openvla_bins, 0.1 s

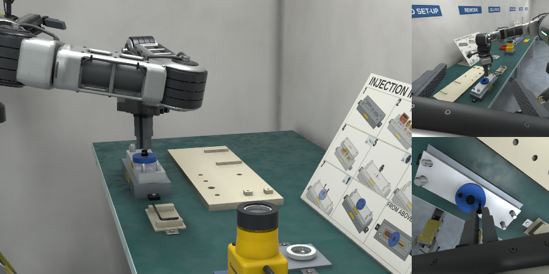R -138 15 1508, 0 97 24, 86 12 -50, 7. L -411 -258 1701, 75 22 -62, -63 51 -59, 110. Base. Camera 471, 0 -97 -24

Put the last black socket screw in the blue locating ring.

128 130 128 128 128 128 0 128 128 128 128 128 128 255 128 128 128
